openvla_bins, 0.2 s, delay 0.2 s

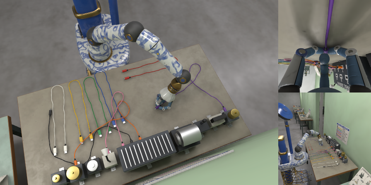R 107 81 1140, -46 63 62, 20 76 -62, 15, tips 0 -10 140, 12 11 138, 18 -11 95. Base. Camera 1086, 2 -40 -92

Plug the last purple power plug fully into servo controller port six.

128 128 128 128 128 128 0 128 128 128 128 125 127 128 128 128 128 128 128
